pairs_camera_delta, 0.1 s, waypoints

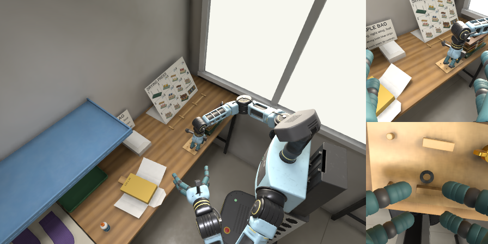R 97 152 1422, 1 62 78, 47 -70 54, 26, tips 19 -21 109, 19 21 109, -19 21 109, -19 -21 109. L 32 216 885, -22 -52 83, 97 -19 15, 112, tips 19 66 131, 19 -66 131, -19 -66 131, -19 66 131. Base. Camera 1231, -1 -62 -78

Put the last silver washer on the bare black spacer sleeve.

R: position x=+1 y=+6 z=+8 rotation rx=+0.1 ry=-0.2 rz=+0.3 grip=-1 thumb thumb_x=+0 thumb_y=+0 thumb_z=+0 index index_x=+0 index_y=+0 index_z=+0 middle middle_x=+0 middle_y=+0 middle_z=+0 ring ring_x=+0 ring_y=+0 ring_z=+0 | L: position x=+0 y=+0 z=+0 rotation rx=-0.1 ry=+0.0 rz=+0.0 | base forward=-1 left=-1 turn_left=+0.0
